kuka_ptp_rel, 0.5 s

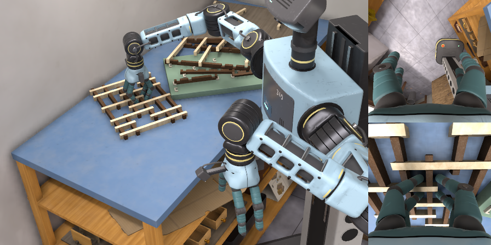R joints 47 86 -58 83 -92 79 -15, 412 -552 815, 1 0 -100, -98 -20 0, 21, tips 19 -19 131, 19 19 131, -19 19 131, -19 -19 131. L joints 140 79 -106 119 -64 115 -46, 341 329 1086, 0 0 -100, 0 -100 0, 112, tips 19 65 131, 19 -65 131, -19 -65 131, -19 65 131. Torso joints 625. Base. Camera 621 1082 1911, -18 -78 -60, -96 26 -6

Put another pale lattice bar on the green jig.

R: PTP_REL {A1 0.02, A2 -0.09, A3 0.01, A4 -0.11, A5 -0.04, A6 0.05, A7 -0.03}
R: GRIP(0.0)
R: SET_thumb({thumb_x 0.0, thumb_y 8.6, thumb_z 0.1})
R: SET_index({index_x 0.0, index_y -8.4, index_z -0.3})
R: SET_middle({middle_x 0.0, middle_y -8.1, middle_z -0.3})
R: SET_ring({ring_x 0.0, ring_y 8.0, ring_z -0.1})
L: PTP_REL {A1 -0.04, A2 -0.08, A3 -0.02, A4 -0.07, A5 -0.01, A6 -0.03, A7 -0.01}
